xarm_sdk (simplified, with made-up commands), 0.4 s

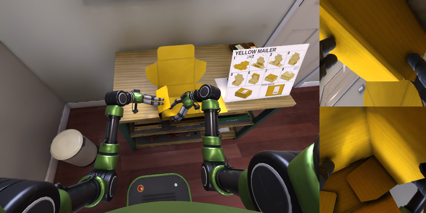R 474 -114 40, -29 67 -68, -93 -4 36, 81, tips 0 -61 145, 12 36 147, -12 39 146. L 549 -30 88, 8 -92 -38, 71 32 -62, 94, tips 0 56 146, 12 -55 147, -12 -55 147. Base. Head -5 59. Camera 98 -6 760, 51 -5 -86, -9 -100 0
right.set_servo_cartesian([474.2, -113.6, 40.2, 152.3, 39.7, -106.3])
right.set_gripper_position(548)
right.move_thumb(0.0, -60.7, 145.2)
right.move_index(11.5, 36.3, 146.6)
right.move_middle(-11.5, 39.2, 145.9)
left.set_servo_cartesian([548.9, -29.8, 87.6, -121.1, 43.2, 162.7])
left.set_gripper_position(635)
left.move_thumb(0.0, 56.3, 145.5)
left.move_index(11.5, -55.0, 146.6)
left.move_middle(-11.5, -55.2, 146.5)
base.move(0.0, 0.0, 0.0)
head.move(-5.1, 59.0)

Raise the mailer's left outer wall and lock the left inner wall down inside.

right.set_servo_cartesian([475.1, -113.7, 39.0, 153.0, 39.7, -106.1])
right.set_gripper_position(504)
right.move_thumb(0.0, -60.1, 146.5)
right.move_index(11.5, 36.4, 146.5)
right.move_middle(-11.5, 27.3, 147.5)
left.set_servo_cartesian([544.1, -29.9, 86.8, -118.6, 44.0, 165.2])
left.set_gripper_position(630)
left.move_thumb(0.0, 56.8, 145.7)
left.move_index(11.5, -52.4, 146.9)
left.move_middle(-11.5, -55.6, 146.5)
base.move(0.0, -0.1, 0.0)
